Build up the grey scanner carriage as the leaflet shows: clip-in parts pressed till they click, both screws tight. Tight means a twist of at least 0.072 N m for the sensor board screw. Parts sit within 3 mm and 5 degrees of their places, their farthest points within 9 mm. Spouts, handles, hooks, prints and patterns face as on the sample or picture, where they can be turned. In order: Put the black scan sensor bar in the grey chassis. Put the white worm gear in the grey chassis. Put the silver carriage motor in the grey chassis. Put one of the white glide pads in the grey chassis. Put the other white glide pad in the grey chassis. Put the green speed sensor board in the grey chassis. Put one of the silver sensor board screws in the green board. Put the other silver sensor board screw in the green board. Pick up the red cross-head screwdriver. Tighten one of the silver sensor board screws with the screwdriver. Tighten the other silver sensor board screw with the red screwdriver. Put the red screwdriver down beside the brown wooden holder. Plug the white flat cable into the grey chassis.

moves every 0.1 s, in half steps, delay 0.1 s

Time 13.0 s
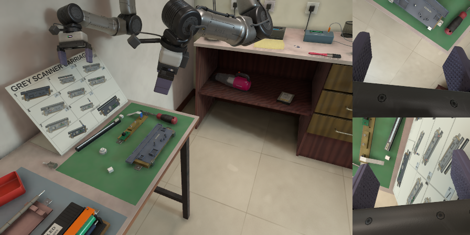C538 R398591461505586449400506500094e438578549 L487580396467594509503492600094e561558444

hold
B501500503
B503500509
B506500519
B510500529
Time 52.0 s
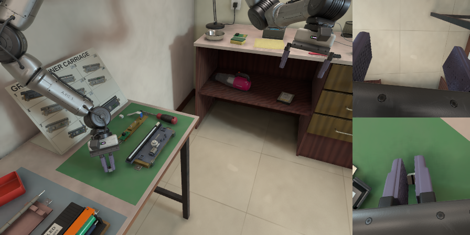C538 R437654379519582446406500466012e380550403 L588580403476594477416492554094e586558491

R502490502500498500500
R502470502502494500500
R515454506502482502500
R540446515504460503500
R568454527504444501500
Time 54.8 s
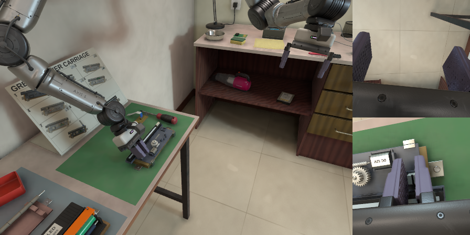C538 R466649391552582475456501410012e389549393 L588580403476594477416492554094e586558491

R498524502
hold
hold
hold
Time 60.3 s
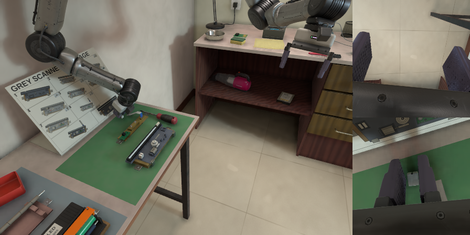C538 R428654463452582533556499583019e386566444 L588580403476594477416492554094e586558491

hold
hold
hold
R500500500500500500480
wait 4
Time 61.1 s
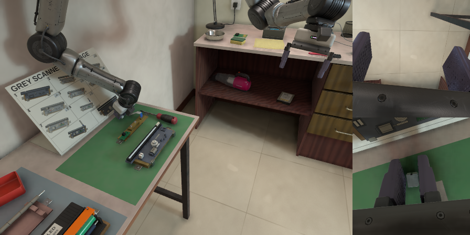C538 R428655463453582532556499583019e386566444 L588580403476594477416492554094e586558491

hold
hold
hold
R500488498500496500500
R499466494498488498500
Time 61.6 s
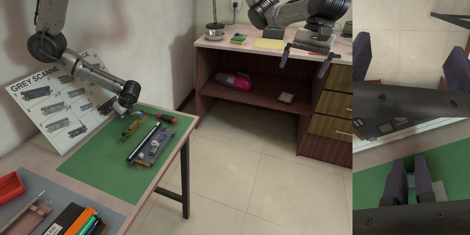C538 R428655463453582532556499583012e386566444 L588580403476594477416492554094e586558491

R497456476497470496500
R497462446497446492500
R499476417497426494500
R498492404498418498500
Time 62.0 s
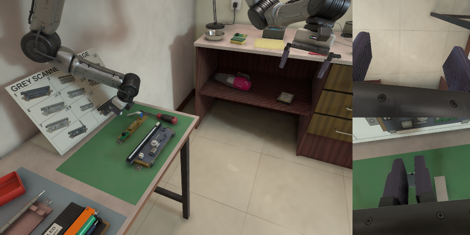C538 R427648458450584520536499593012e383564439 L588580403476594477416492554094e586558491

R498508407499418504500
R499522417499424508500
R500534441499444508500
R501540474499472504500
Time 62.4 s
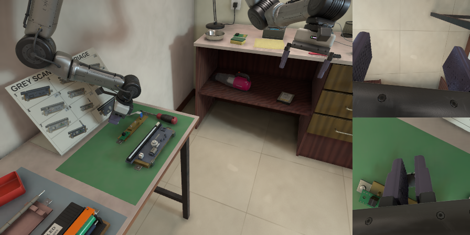C538 R427649439446583488479500598012e387564426 L588580403476594477416492554094e586558491

R499534496
R500518502500498500500
hold
hold
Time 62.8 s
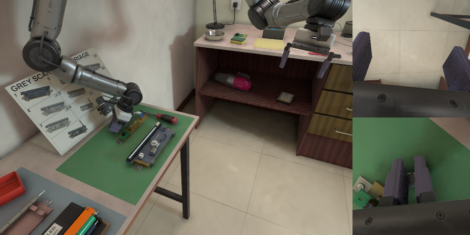C538 R427655435446582481466500594012e391566425 L588580403476594477416492554094e586558491

hold
R500500500500500500519
hold
hold
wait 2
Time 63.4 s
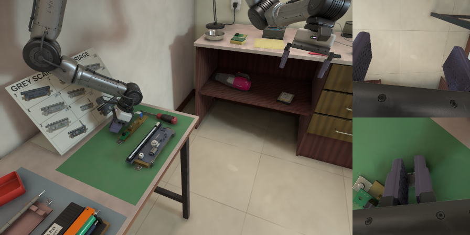C538 R427655435446582481466500594014e391566425 L588580403476594477416492554094e586558491

hold
hold
hold
R500500500501502496500
R500500500506502487500
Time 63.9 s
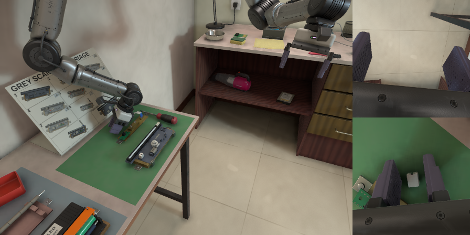C538 R427655435446582481466500594031e391566425 L588580403476594477416492554094e586558491

R498502498509500477500
R496502499512500468500
R496504499513500462500e454464474
R496504499515500460500
